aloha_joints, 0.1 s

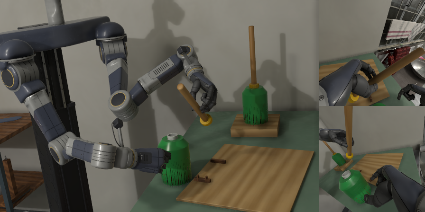R joints -11 34 22 66 54 -94 -14, 513 -10 941, -48 71 -52, 83 55 0, 30, tips 15 16 125, 15 78 125, 6 44 74, -10 40 66, -21 39 60. L joints -32 58 65 102 -6 -103 -4, 559 162 1071, 12 -69 -72, -96 -25 8, 17, tips 15 -30 124, 25 -61 125, 6 -61 125, -10 -42 57, -22 -42 51. Torso joints 619. Base. Camera 1451 -879 1491, -69 67 -28, 71 69 -11
[-0.564, 1.009, 1.135, 1.780, -0.109, -1.798, -0.061, 0.17, 0.015, -0.030, 0.124, 0.025, -0.061, 0.125, 0.006, -0.061, 0.125, -0.010, -0.042, 0.057, -0.022, -0.042, 0.051, -0.191, 0.591, 0.388, 1.144, 0.937, -1.649, -0.247, 0.31, 0.015, 0.016, 0.125, 0.015, 0.078, 0.125, 0.006, 0.044, 0.074, -0.010, 0.040, 0.066, -0.021, 0.039, 0.060, 0.619, 0.000, 0.000, 0.000]

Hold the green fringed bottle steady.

[-0.622, 1.022, 1.277, 1.860, 0.043, -1.832, -0.026, 0.02, 0.019, -0.062, 0.111, 0.022, -0.046, 0.119, 0.005, -0.045, 0.117, -0.010, -0.042, 0.057, -0.021, -0.041, 0.052, -0.191, 0.590, 0.388, 1.144, 0.937, -1.648, -0.248, 0.31, 0.015, 0.016, 0.125, 0.015, 0.078, 0.125, 0.006, 0.043, 0.074, -0.010, 0.039, 0.066, -0.021, 0.039, 0.060, 0.620, 0.000, 0.000, 0.000]
